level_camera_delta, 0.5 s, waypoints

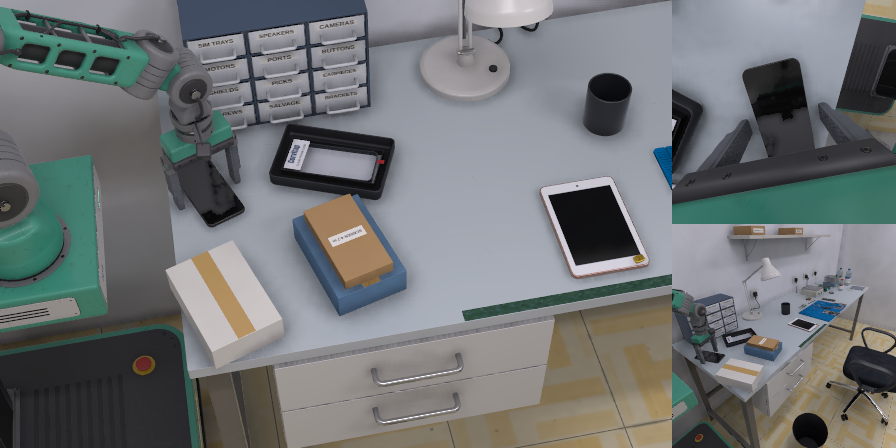R -294 1460 1277, 0 100 0, -86 0 -52, 97. Camera 1474, -4 78 63, 100 5 0

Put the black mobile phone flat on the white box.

R500500500500500500467
